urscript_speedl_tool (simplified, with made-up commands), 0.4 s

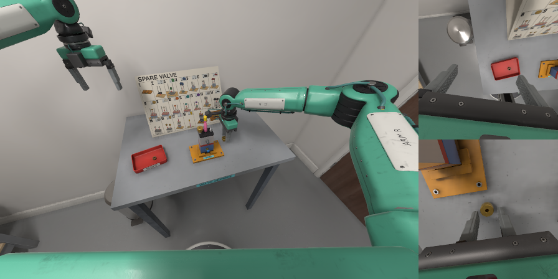R 84 498 503, 0 100 0, -30 0 95, 34. L -384 228 483, 0 100 0, 100 0 1, 110. Camera 530, 0 72 69, 100 0 0

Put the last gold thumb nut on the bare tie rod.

right: speedl(in_tool([0.000, -0.001, 0.013, 0.00, 0.00, 0.00]), a=5)
right: rq_move(176)
left: speedl(in_tool([0.000, 0.000, 0.000, 0.00, 0.00, 0.00]), a=5)
left: rq_move(0)
